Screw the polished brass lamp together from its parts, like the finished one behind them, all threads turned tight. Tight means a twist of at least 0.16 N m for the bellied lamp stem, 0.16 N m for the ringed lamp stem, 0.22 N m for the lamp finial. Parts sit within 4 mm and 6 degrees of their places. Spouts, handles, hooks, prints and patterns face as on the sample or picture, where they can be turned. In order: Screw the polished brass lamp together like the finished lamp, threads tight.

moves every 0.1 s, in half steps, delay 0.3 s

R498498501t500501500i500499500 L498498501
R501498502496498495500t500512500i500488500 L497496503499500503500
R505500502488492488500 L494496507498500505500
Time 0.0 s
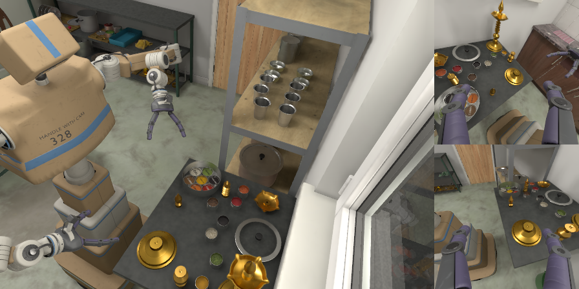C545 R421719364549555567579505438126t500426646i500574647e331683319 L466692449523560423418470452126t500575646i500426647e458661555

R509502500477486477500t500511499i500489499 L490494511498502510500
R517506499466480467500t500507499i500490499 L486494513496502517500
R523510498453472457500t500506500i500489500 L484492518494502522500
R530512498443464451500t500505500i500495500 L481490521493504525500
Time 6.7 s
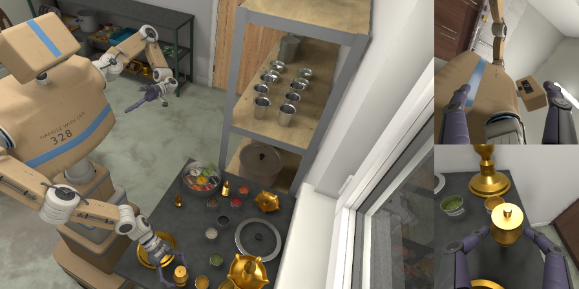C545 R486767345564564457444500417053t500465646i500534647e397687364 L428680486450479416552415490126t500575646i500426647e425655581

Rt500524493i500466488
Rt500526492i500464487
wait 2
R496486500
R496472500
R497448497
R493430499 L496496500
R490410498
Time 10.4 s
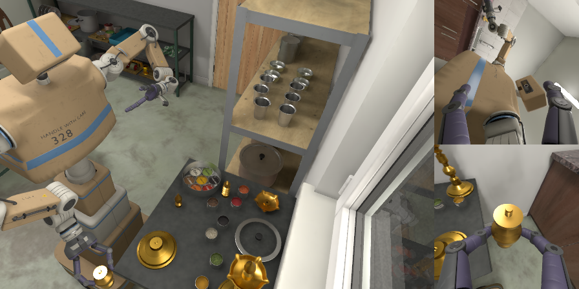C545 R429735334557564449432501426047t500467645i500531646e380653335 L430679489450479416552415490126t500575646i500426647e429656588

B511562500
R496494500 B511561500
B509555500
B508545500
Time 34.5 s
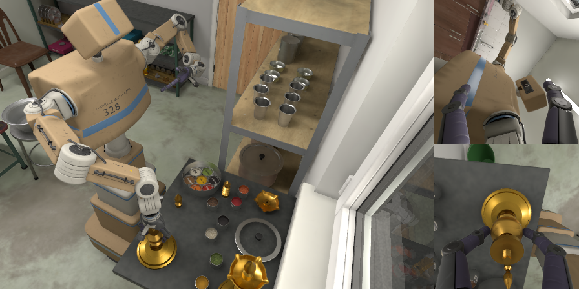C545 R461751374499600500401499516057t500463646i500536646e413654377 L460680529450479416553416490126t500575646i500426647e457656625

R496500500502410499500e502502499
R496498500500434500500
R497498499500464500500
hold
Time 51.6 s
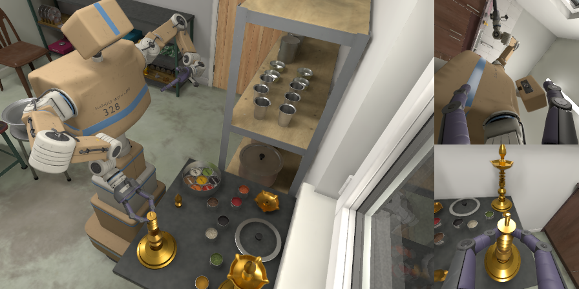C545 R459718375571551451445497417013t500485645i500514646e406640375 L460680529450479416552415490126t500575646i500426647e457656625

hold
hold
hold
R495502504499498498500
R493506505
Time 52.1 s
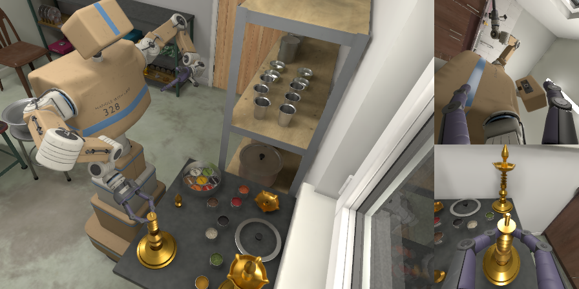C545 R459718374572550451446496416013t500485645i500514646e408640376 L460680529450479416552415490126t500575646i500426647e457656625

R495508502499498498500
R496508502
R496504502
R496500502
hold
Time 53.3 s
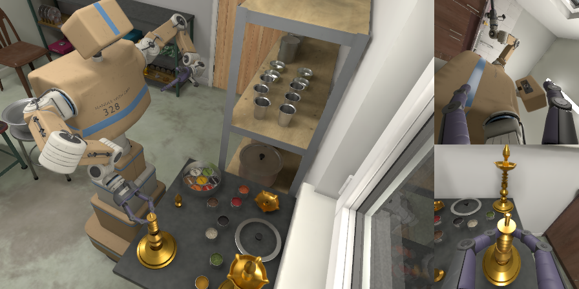C545 R459721375573549452447496415013t500485645i500514646e409643376 L460680530450479416552415490126t500575646i500426647e457656625

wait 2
R499498503505508507500t500515494i500477489
R501500502510518513500t500504498i500493497e525466533
R503498501515526520500t500501500i500499500
R503498501520534526500t500501500i500499500
R504496500528540529500t500499501i500499500
R505496498533544531500t500502500i500493498
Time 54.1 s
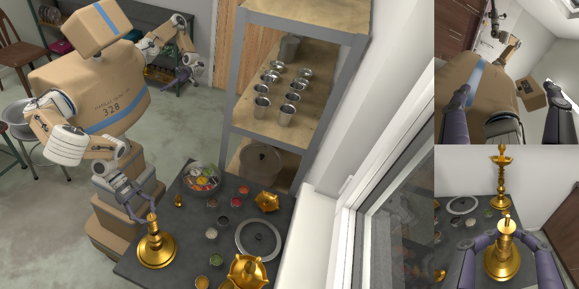C545 R459721375566555449441496419014t500484645i500515646e411639379 L460680530450479416552415490126t500575646i500426647e457656625

R507496495539546529500t500506498i500488496
R505496496543550527500i500489496
R505498496543554523500t500506498i500490497
R505498496543558518500i500491497
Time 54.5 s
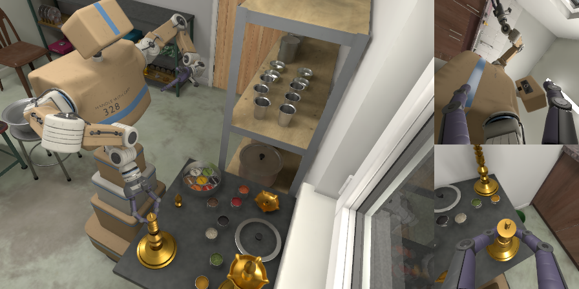C545 R460720375532580449419495442018t500482646i500516647e410631382 L460680529450479416552415490126t500575646i500426647e457656625

R504498494544560511500
R501498493542564506500t500506498e515516504
R499500492538570501500t500505498i500492497e513510505
R498500490533578496500i500492497e508514499
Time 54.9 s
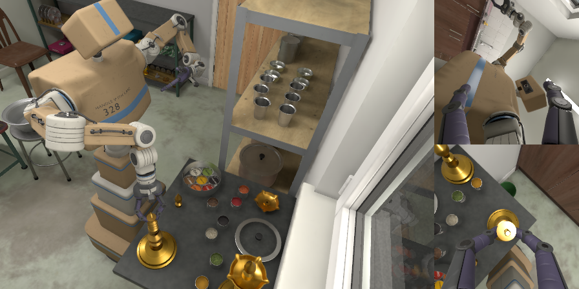C545 R461720375502595470402495478018t500482646i500516646e412632383 L460680530450479416553416490126t500575646i500426647e457656625

R496498491525588493500e497518488
R494498492518594492500t500506498i500491497e490516482
R494500492510608493500t500508497i500489496e487514481
R493500494503614497500t500509497i500488496e490508487
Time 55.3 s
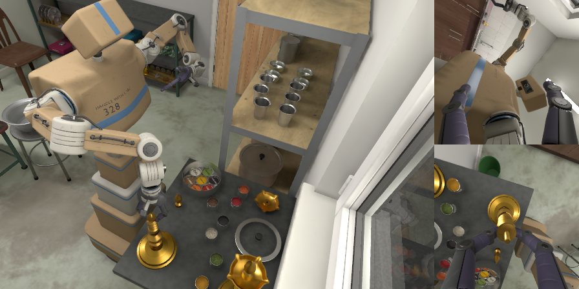C545 R461720375494600496405496531017t500482646i500516646e413635382 L460680530450479416553416490126t500575646i500426647e457656625

R491500495500618500500e492506491
R491500495498620501500e489506490
R489500496498618501500e489502490
R488500499498618501500e488504488
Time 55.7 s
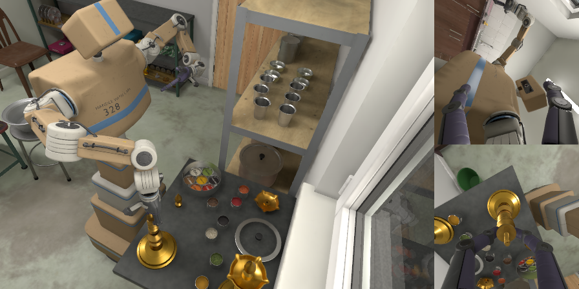C545 R462720374498600505457495590017t500482646i500515646e410637379 L460680530450479416553416490126t500575646i500426647e457656625

R488500499498618501500t500508497i500490496e489504490
R489500500500618500500e489506490
R487500501500618500500i500491497e490500493
R488500503499618503500i500490497e497502497
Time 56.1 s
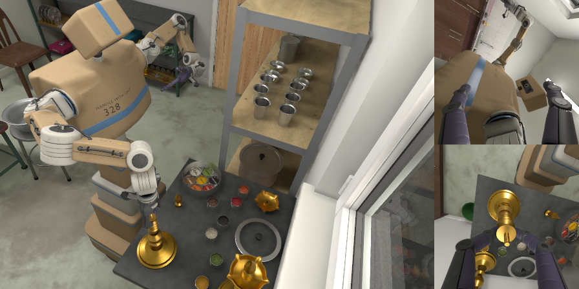C545 R462720374502600504540495592017t500482646i500515646e407637376 L461680529450479416552415490126t500575646i500426647e457656625

R491500504499620503500i500489496e500502500
R492500506501618502500t500508497i500488496e502504499
R493500505500620500500e503498503
R495500504498616501500e507498506
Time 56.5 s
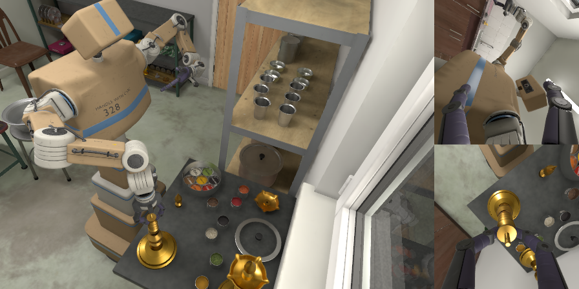C545 R461720373504600502595495531017t500482646i500516646e405637375 L460679529450479416552415490126t500575646i500426647e456656625

R495500504499594503500e510498509
R495500504501570502500
R496500502501538502500
R496500502500514500500i500486495
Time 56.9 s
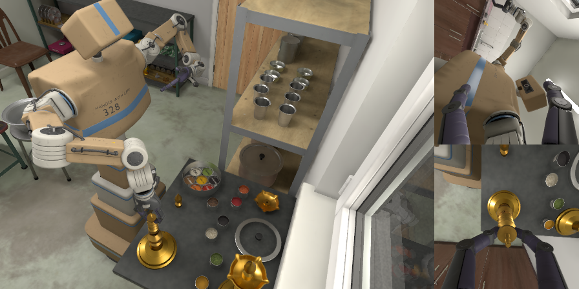C545 R461720374505600498591495460017t500483646i500516646e405637375 L460679529450479416552415490126t500575646i500426647e457656625

hold
Rt500508497
Rt500506498i500490497
R497500503499498503500t500502499i500496499
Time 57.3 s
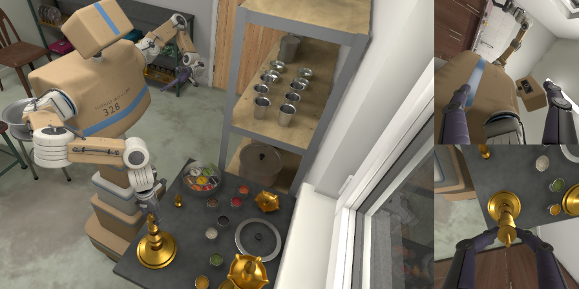C545 R461720374505600498579495439017t500483646i500516646e405637375 L460680529450479416552415490126t500575646i500426647e457656625

R497500503499494503500t500499500i500501500
R496500502501480502500t500497500i500503500
R496500502500462500500t500495500i500505500
R496498500500440500500t500492500i500508500
R496498500500418500500t500494500e501486506
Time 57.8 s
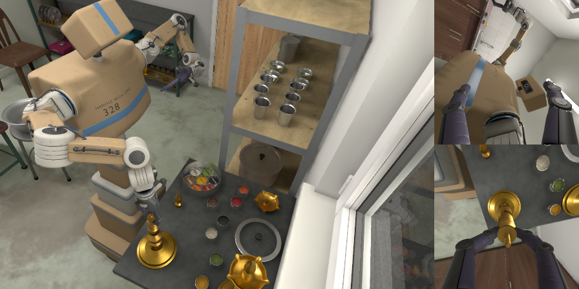C545 R461721374504600498581496442020t500481646i500518647e406637375 L460680529450479416552415490126t500575646i500426647e457656625

R496496500500402500500t500497500i500504500
R497496499500390500500
R497496499500386500500
R497494499498382501500e513500510
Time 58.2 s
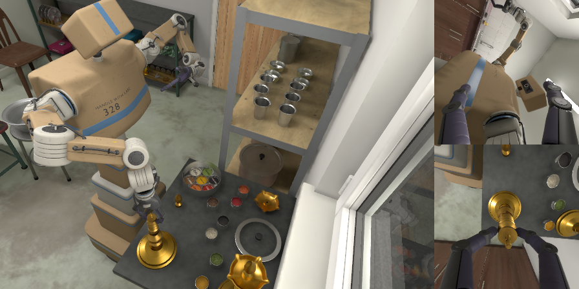C545 R461721374504600500599496487035t500474646i500525647e405634376 L460680529450479416552415490126t500575646i500426647e457656625

R497494499498382501500
R497496499498384501500e516502511
R497494499498382501500
R496494502498384501500e513500510
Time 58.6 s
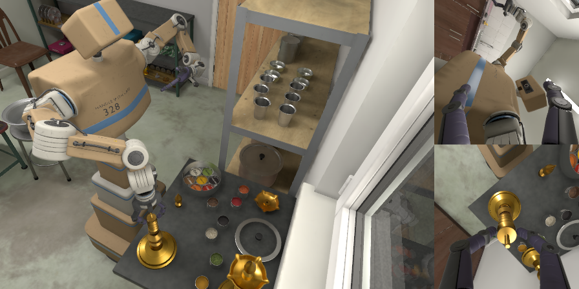C545 R461720374502600502577497564035t500474646i500525647e407633378 L460680529450479416553416490126t500575646i500426647e457656625

R497492499498384501500
R497494499498386501500e508498509
R497494499497384499500
R496496500499386498500e503500503
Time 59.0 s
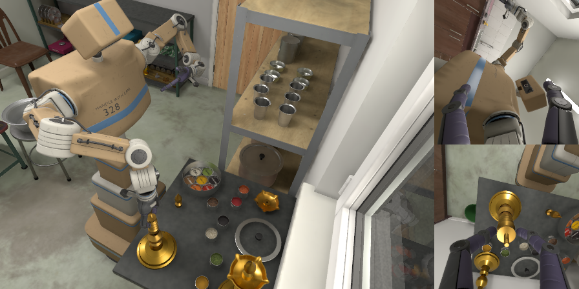C545 R461719374500600502503498600035t500474646i500525647e409632380 L460680530450479416552415490126t500575646i500426647e457656625

R496494500499384498500e503502501
R497496499499382498500e502502499
R497494499499384498500
R496496500499386498500e500500500
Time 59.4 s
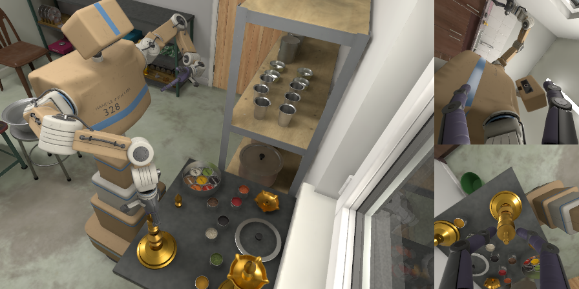C545 R461718374499600501427499569035t500474646i500525647e409632380 L460680530450479416553415490126t500575646i500426647e457656625

R496496500499382498500e501506497
R496498500500384500500
R497496499500382500500e505502502
R498498501500388500500
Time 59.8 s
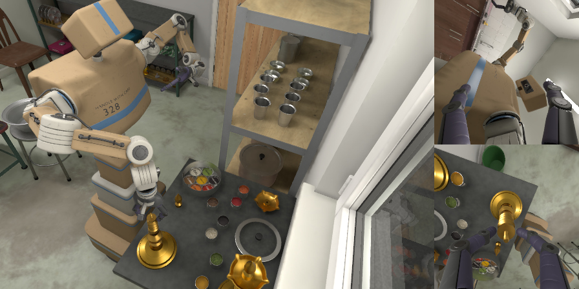C545 R461718374500600499400500491035t500474646i500525647e408631380 L460680530450479416553416490126t500575646i500426647e457656625

R497500499500406500500e502506499
R496498500500432500500
R496498500502462499500
hold
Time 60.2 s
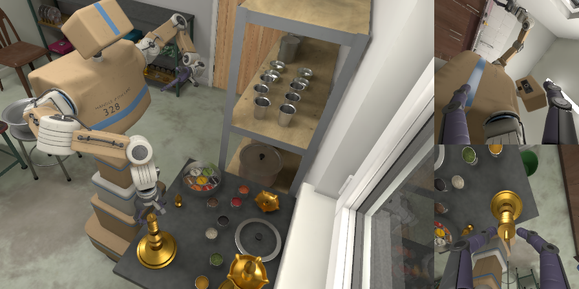C545 R461718374500600499438500421035t500474646i500525647e408631380 L460680529450479416552415490126t500575646i500426647e457656625

R497498499500498500500
hold
R496498500
hold
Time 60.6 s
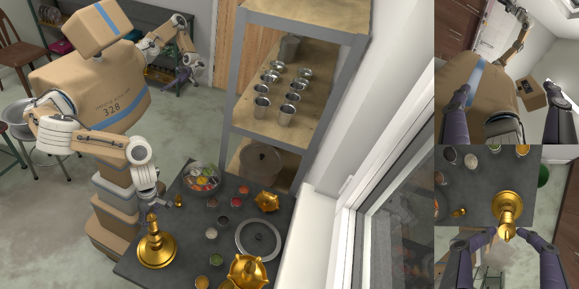C545 R461718374500600500459500409035t500474646i500525647e408631380 L460680530450479416552415490126t500575646i500426647e457656625

Rt500504500i500495500
R497498499500502500500
R497498499500506500500t500504500i500495500
R497498499500518500500t500499500i500499500
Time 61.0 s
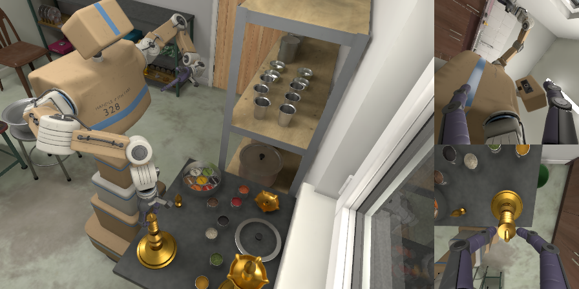C545 R461718374500600500459500409035t500474646i500525647e408631380 L460680530450479416552415490126t500575646i500426647e457656625

R497498499500534500500t500508497i500487495
R497498499500556500500t500517493i500474489
R497498499500578500500t500524490i500466483
R497498499499596498500i500467484
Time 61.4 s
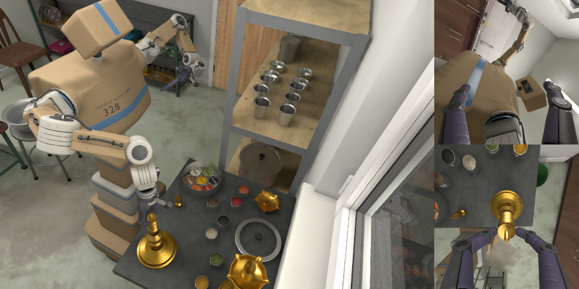C545 R461718374500600500451500413030t500476646i500523647e408632380 L460680530450479416552415490126t500575646i500426647e457656625

R497498499499610498500e503510497
R497498499500614500500
R497498499500616500500e506502504
R497498499500618500500e504498505
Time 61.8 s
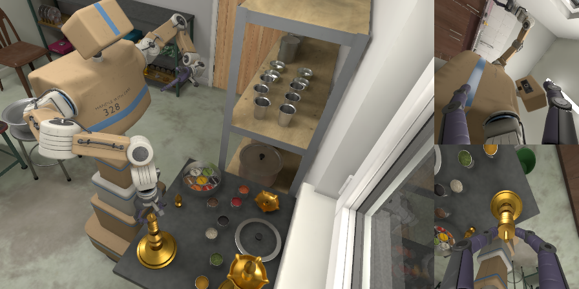C545 R461718374500600499410500456025t500479645i500520646e408634378 L460680530450479416552415490126t500575646i500426647e457656625

R496498500500618500500
R495498498500616500500e503502503
R495498498500616500500
R496498500500616500500e504498505
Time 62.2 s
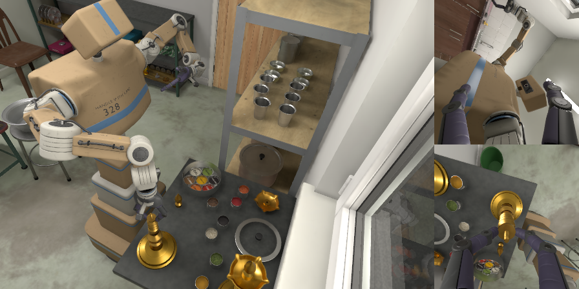C545 R461718374500600499408500539025t500479645i500520646e409635378 L460680530450479416552415490126t500575646i500426647e457656625

R496498500500618500500
R496498500500618500500e503498503
R495498498500618500500e503498503
R496498500500618500500
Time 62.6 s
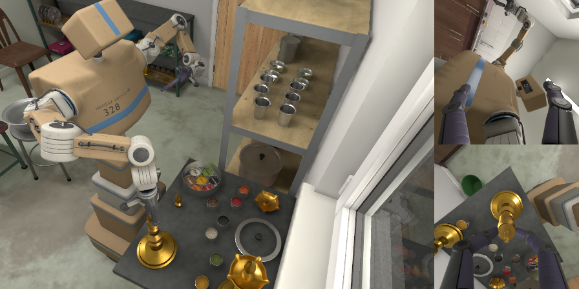C545 R461718374500600500468500595025t500479645i500520646e409635379 L460680530450479416552415490126t500575646i500426647e457656625

R496498500500616500500e503502503
R496498500500616500500
R496498500500618500500e501500502
R496498500502618499500e501498502
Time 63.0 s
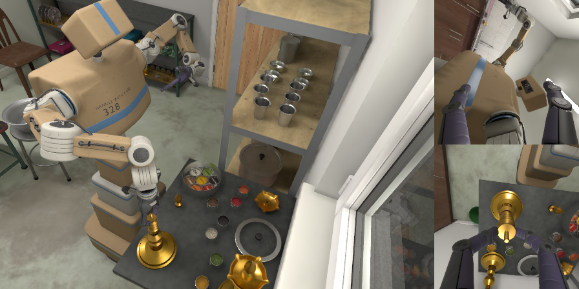C545 R461718374499600500550500587025t500479645i500520646e409635378 L460680530450479416553415490126t500575646i500426647e457656625

R496498500500618500500e501498502
R496498500500618500500e503502501
R496498500500614500500
R496498500500594500500e502506499
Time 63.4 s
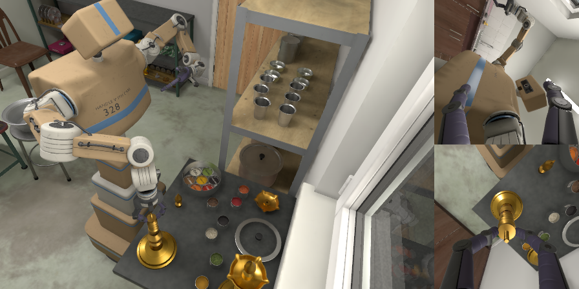C545 R461718374500600501598500520025t500479645i500521646e408635378 L460680529450479416553415490126t500575646i500426647e457656625

R496498500500568500500e502494505
R496498502500538500500
hold
hold
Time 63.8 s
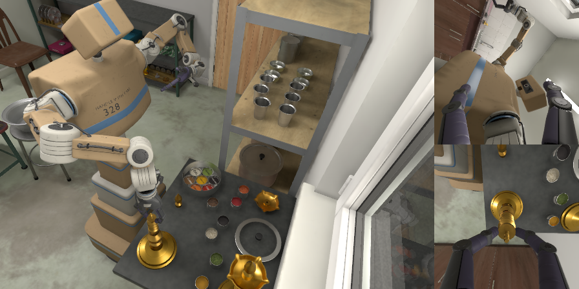C545 R461718374500600500585500448025t500479645i500520646e408635378 L460680529450479416552415490126t500575646i500426647e457656625

hold
Rt500517494i500475490
R496498500500494500500t500506498i500491497
R496498500500480500500t500499500i500501500
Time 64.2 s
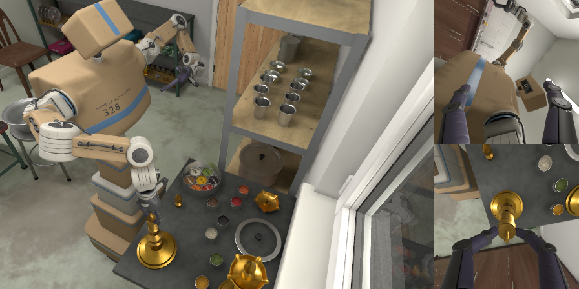C545 R461718374500600500579500439025t500479645i500521646e408635378 L460680529450479416552415490126t500575646i500426647e457656625

R497498499500464500500t500497500i500502500
R497498499500440500500
R497498499500420500500
R496498500500404500500
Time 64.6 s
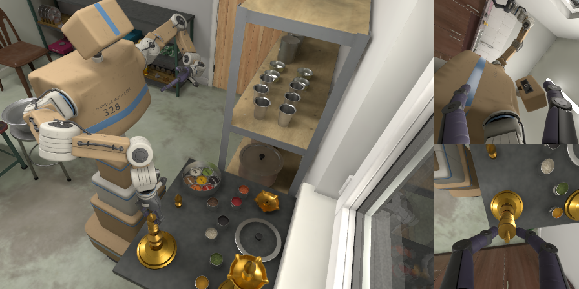C545 R461718374500600500587500451030t500477645i500523646e408634379 L460680530450479416552415490126t500575646i500426647e457656625

R496498502502392499500t500501500
R496498502502384499500
R497498499500384500500e504498505
R497496499499384498500e504504500
